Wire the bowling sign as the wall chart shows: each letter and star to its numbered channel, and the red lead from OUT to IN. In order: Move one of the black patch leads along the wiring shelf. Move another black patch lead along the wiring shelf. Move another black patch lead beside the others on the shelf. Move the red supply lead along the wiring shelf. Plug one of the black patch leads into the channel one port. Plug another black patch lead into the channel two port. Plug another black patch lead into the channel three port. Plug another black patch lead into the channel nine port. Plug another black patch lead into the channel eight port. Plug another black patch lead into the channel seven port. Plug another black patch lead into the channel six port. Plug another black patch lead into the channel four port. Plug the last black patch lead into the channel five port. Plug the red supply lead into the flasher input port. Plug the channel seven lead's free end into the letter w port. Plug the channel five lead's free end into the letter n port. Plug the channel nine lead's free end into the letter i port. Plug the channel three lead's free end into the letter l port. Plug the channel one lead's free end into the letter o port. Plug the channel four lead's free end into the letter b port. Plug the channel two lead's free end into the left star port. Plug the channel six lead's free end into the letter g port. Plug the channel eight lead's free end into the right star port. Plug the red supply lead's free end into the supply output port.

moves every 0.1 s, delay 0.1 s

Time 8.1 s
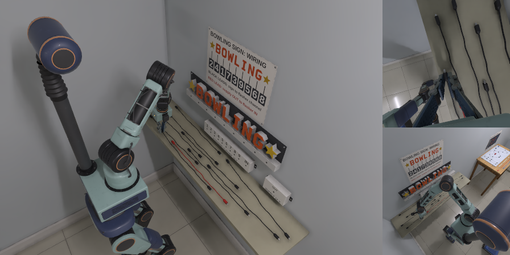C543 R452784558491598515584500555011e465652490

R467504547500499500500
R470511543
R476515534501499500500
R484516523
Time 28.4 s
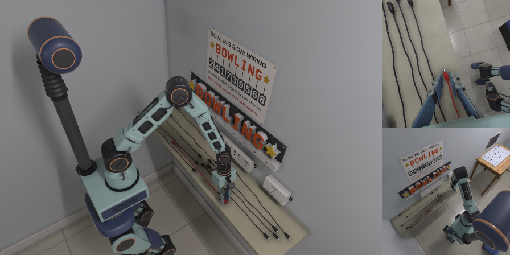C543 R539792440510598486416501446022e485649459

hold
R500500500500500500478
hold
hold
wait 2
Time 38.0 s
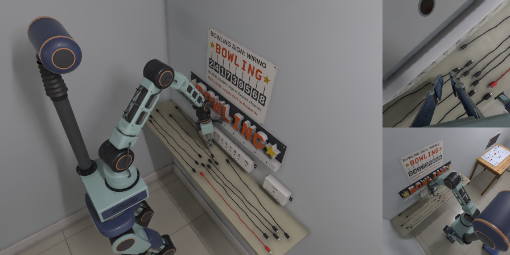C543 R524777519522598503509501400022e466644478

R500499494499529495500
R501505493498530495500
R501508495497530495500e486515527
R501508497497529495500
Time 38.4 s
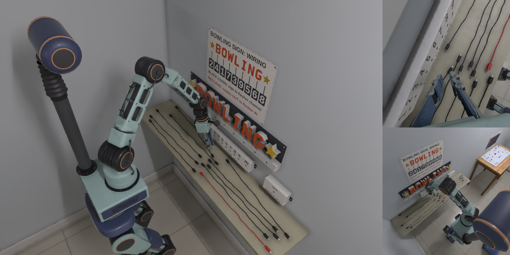C543 R524778516527596491465501406022e457645488

R500507498497526496500
R499507499498521497500
R500507499498515497500
R500508499499510498500
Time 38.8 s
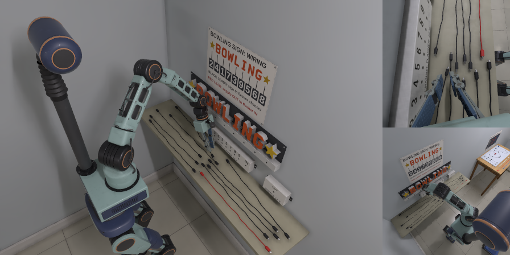C543 R524781515526594478434500425022e453653498

R500505499500505499500
hold
R500500500500500500500
hold
R500502500
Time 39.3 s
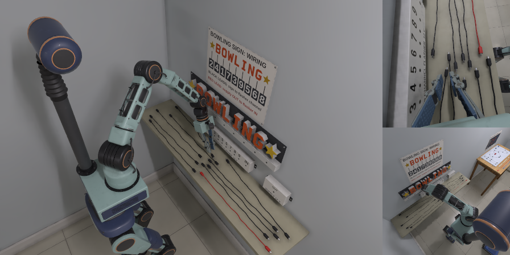C543 R524783515526593475429501429022e453655501

R501507498500501500500
R503513496500502500500
R504516496
R504515496
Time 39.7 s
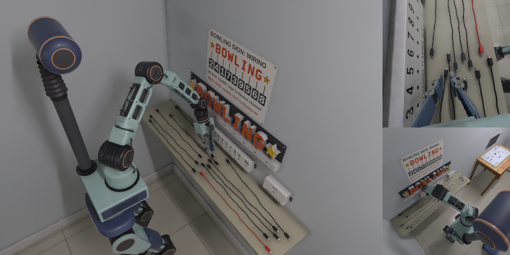C543 R525787514525593475428501431022e455659503

R505510498500496500500
R506505501500493500500
R506502503500490500500
R506500504501489500500
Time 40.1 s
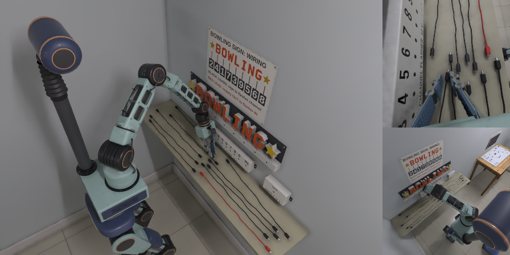C543 R527790514526593476432500427022e457660503

R506501504501490500500
R505501502500492500500
hold
R501502501
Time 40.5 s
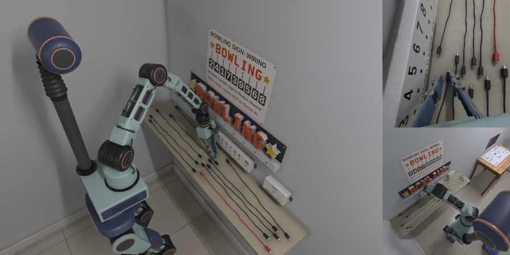C543 R529790515530593480443501418022e458659502

hold
hold
R501502500
R500502500500502500492
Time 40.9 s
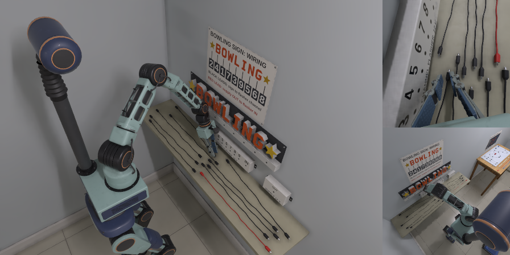C543 R529790515530593480444501417022e458659502

R499501500500508500500
R498500500501509500500
hold
R500500499500501500500
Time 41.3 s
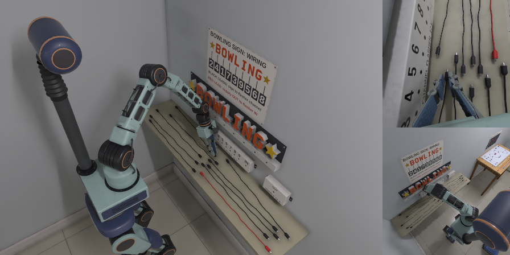C543 R529790515528594478437501423014e458660502

R500502499
hold
hold
hold
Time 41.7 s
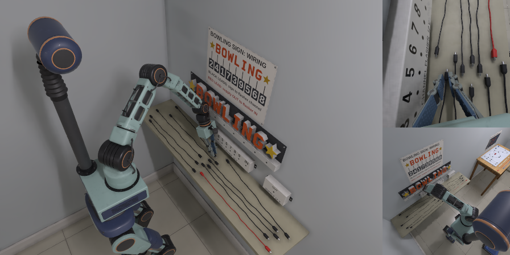C543 R529791515528594478436501423014e458660503

R500502500
R500505500
R500500500
hold
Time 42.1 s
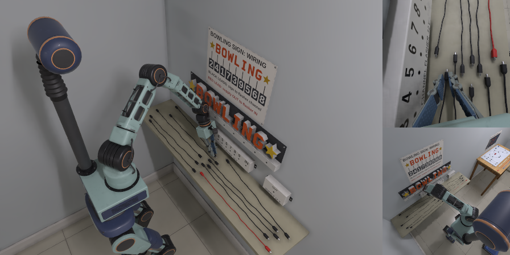C543 R528791515528593478436501423014e458661503

hold
hold
hold
hold
R501500500500500500497
